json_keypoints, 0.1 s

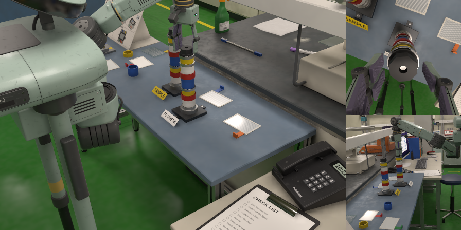R 668 207 278, 1 0 -100, 40 -92 0, 60. Base. Camera -77 -907 843, 44 72 -53, 84 -55 -6
{"arm": {"points": [667.0, 207.1, 398.4, 651.9, 243.5, 278.2, 683.9, 170.4, 278.6]}, "base": [0.0, 0.0, 0.000]}

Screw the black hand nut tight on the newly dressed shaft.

{"arm": {"points": [667.1, 207.1, 412.4, 649.4, 249.0, 292.2, 686.3, 164.9, 292.6]}, "base": [-0.1, 0.0, 0.000]}
